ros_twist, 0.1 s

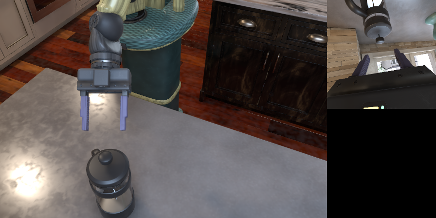R 609 266 1193, 72 34 -60, -44 90 -1, 70. Camera 922 560 1658, -63 -31 -71, -43 90 -1

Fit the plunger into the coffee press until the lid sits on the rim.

twist: {linear: {x: -0.022, y: -0.017, z: 0.053}, angular: {x: 0.00, y: 0.00, z: 0.00}}
gripper: {position: 0.070}
